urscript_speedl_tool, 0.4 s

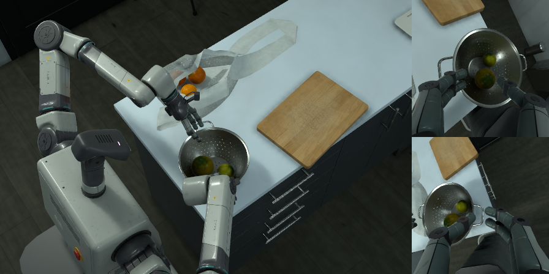R 10 1506 705, 33 85 40, 34 28 -90, 16, tips 0 -17 146, 12 16 147, -12 16 147. L -84 1535 939, 49 82 -29, 5 -36 -93, 54, tips 0 39 145, 12 -32 147, -12 -34 147. Camera 1722, -3 86 51, 100 4 0

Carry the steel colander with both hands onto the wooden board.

speedl(in_tool([-0.053, -0.015, 0.073, -0.13, -0.19, 0.14]), a=5) # right
rq_move(222) # right
set_thumb([0.000, 0.000, 0.000]) # right
set_index([0.000, 0.000, 0.000]) # right
set_middle([0.000, 0.000, 0.000]) # right
speedl(in_tool([0.018, -0.151, -0.031, -0.09, 0.14, -0.49]), a=5) # left
rq_move(214) # left
set_thumb([0.000, -0.039, 0.000]) # left
set_index([0.000, 0.025, 0.000]) # left
set_middle([0.000, 0.028, 0.000]) # left
